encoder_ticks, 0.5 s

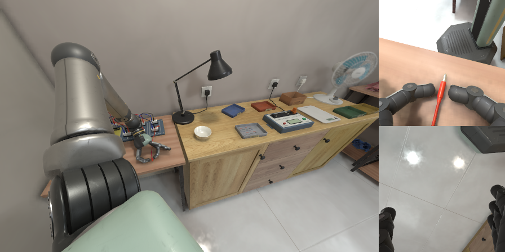R joints -9 107 -8 135 -66 1 45, 322 -411 -5, 0 0 -100, 0 100 0, 126, tips 0 -75 145, 23 74 147, 0 74 147, -23 74 147. L joints 155 57 130 99 12 66 107, 266 490 1, -8 -74 -67, -96 23 -14, 15, tips 0 17 128, 23 -102 129, 0 -16 131, -23 -103 129. Torso joints 603. Base. Head 45 38. Camera 113 61 552, 56 56 -62, 71 -71 0
1944,3268,1960,3579,1298,2054,2559,126,0,-75,145,23,74,147,0,74,147,-23,74,147,3808,2695,3532,3175,2180,2802,3267,15,0,17,128,23,-102,129,0,-16,131,-23,-103,129,603,0,0,2048,2560,2481

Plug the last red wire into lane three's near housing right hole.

1941,3269,1964,3579,1298,2055,2560,126,0,-75,145,23,74,147,0,74,147,-23,74,147,3807,2696,3534,3176,2180,2796,3264,5,0,12,129,23,-102,129,0,-11,131,-23,-103,129,602,0,0,2048,2560,2481
